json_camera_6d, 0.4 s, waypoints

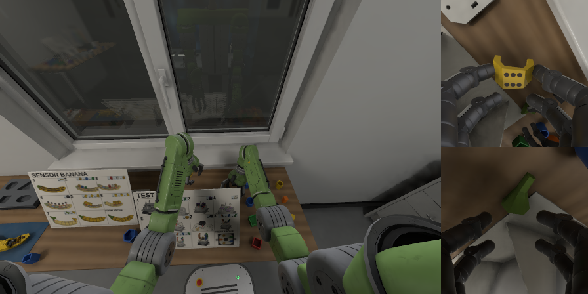R 50 254 773, -33 89 32, 69 46 -55, 48, tips 18 -32 147, 18 32 147, -18 32 146, -18 -32 147. L -132 136 704, 3 57 82, 58 -68 45, 38, tips 19 26 147, 18 -28 146, -18 -22 146, -18 23 145. Base. Camera 800, 0 -69 -73
{"right": {"position": [0.050, 0.254, 0.773], "rotation": [0.638, -0.038, 0.769, 0.694, 0.461, -0.553], "gripper": 0.048, "thumb": [0.018, -0.032, 0.147], "index": [0.018, 0.032, 0.147], "middle": [-0.018, 0.032, 0.146], "ring": [-0.018, -0.032, 0.147]}, "left": {"position": [-0.132, 0.136, 0.704], "rotation": [-0.812, -0.469, 0.347, 0.583, -0.678, 0.448], "gripper": 0.038, "thumb": [0.019, 0.026, 0.147], "index": [0.018, -0.028, 0.146], "middle": [-0.018, -0.022, 0.146], "ring": [-0.018, 0.023, 0.145]}, "base": [0.000, 0.000, 0.000]}

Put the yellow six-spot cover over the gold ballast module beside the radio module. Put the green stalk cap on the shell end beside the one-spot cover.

{"right": {"position": [0.038, 0.295, 0.789], "rotation": [0.637, -0.034, 0.770, 0.688, 0.474, -0.549], "gripper": 0.048, "thumb": [0.018, -0.033, 0.146], "index": [0.018, 0.032, 0.147], "middle": [-0.018, 0.032, 0.146], "ring": [-0.018, -0.032, 0.147]}, "left": {"position": [-0.132, 0.136, 0.704], "rotation": [-0.812, -0.470, 0.346, 0.583, -0.677, 0.449], "gripper": 0.023, "thumb": [0.019, 0.022, 0.146], "index": [0.018, -0.022, 0.145], "middle": [-0.018, -0.022, 0.146], "ring": [-0.018, 0.023, 0.145]}, "base": [0.000, 0.000, 0.000]}
